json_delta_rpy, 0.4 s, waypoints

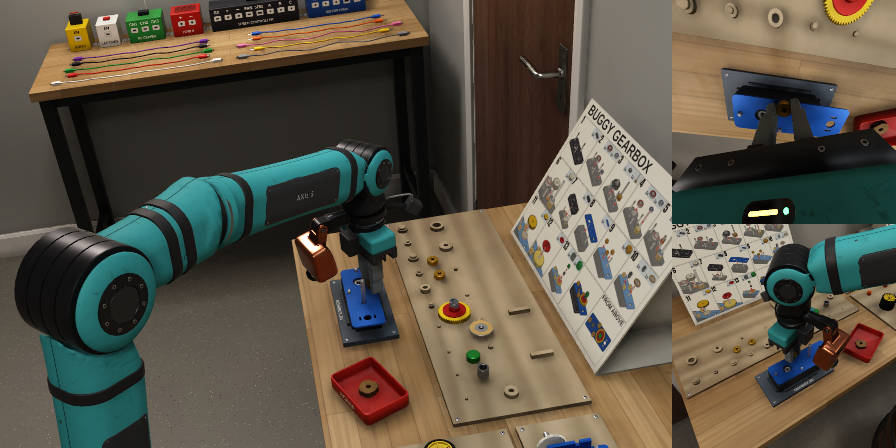R 672 -136 65, 0 0 -100, -64 -77 0, 20. Camera -428 -597 928, 77 36 -53, 37 -93 -10

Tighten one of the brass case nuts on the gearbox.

{"arm": {"position": {"x": -0.1, "y": 0.2, "z": -0.4}, "rotation": {"roll": -0.1, "pitch": 0.1, "yaw": -55.6}, "grip": 0.00}}
